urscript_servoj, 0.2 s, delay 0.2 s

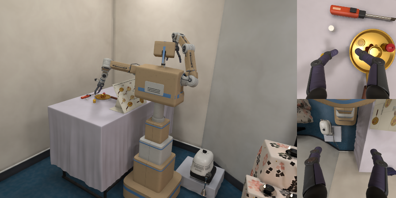R joints 160 -18 -131 49 15 105 156, 282 35 1421, 0 0 -100, 0 100 0, 126, tips 0 -74 146, 0 74 147. L joints 72 134 -101 98 -54 -13 -113, -48 758 998, -9 40 -91, 98 21 0, 44, tips 0 31 146, 0 -30 147. Torso joints 600. Base. Camera -1725 -910 1765, 81 49 -33, 53 -84 6
servoj([2.7949, -0.3067, -2.2940, 0.8602, 0.2686, 1.8337, 2.7164]) # right
rq_move(0) # right
set_thumb([0.000, -0.074, 0.146]) # right
set_index([0.000, 0.074, 0.147]) # right
servoj([1.2524, 2.3375, -1.7686, 1.7163, -0.9489, -0.2317, -1.9751]) # left
rq_move(166) # left
set_thumb([0.000, 0.031, 0.146]) # left
set_index([0.000, -0.030, 0.147]) # left
set_torso([0.600])
set_base([0.000, 0.000, 0.0000])

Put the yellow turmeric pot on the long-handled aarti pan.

servoj([2.7947, -0.3083, -2.2941, 0.8577, 0.2684, 1.8342, 2.7165]) # right
servoj([1.0698, 2.5679, -2.0213, 1.9077, -0.4856, -0.2359, -2.1502]) # left
rq_move(165) # left
set_index([0.000, -0.030, 0.146]) # left
set_base([0.000, 0.000, 0.0002])
